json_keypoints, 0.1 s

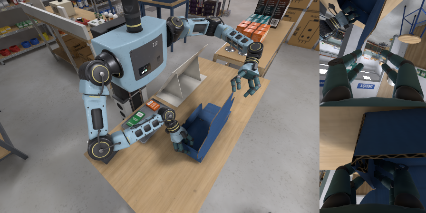R 411 -93 849, 61 -2 -79, 3 100 0, 2, tips 18 -12 127, 19 6 125, -19 8 128, -19 -11 129. L 500 197 1084, 21 -89 -40, 88 35 -31, 41, tips 19 27 131, 19 -31 131, -19 -30 131, -19 30 131. Base. Camera 558 -421 1566, -46 49 -74, 77 64 -6
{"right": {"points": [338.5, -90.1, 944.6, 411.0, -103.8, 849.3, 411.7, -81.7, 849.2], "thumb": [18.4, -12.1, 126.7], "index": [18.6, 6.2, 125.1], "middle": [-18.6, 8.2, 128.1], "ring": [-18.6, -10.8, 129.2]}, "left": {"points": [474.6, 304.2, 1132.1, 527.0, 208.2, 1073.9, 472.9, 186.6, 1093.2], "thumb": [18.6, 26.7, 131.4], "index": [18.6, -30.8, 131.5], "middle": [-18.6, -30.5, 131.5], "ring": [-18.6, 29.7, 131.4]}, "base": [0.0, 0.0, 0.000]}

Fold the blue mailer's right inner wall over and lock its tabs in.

{"right": {"points": [325.8, -92.2, 933.6, 410.6, -103.9, 848.9, 411.1, -83.9, 848.9], "thumb": [18.4, 8.8, 116.7], "index": [18.6, -23.6, 105.3], "middle": [-18.6, -24.9, 100.9], "ring": [-18.6, 26.2, 99.3]}, "left": {"points": [479.9, 312.5, 1121.9, 523.5, 218.2, 1058.4, 490.4, 201.0, 1074.2], "thumb": [18.6, 15.7, 131.4], "index": [18.6, -17.9, 131.5], "middle": [-18.6, -17.5, 131.5], "ring": [-18.6, 16.7, 131.4]}}
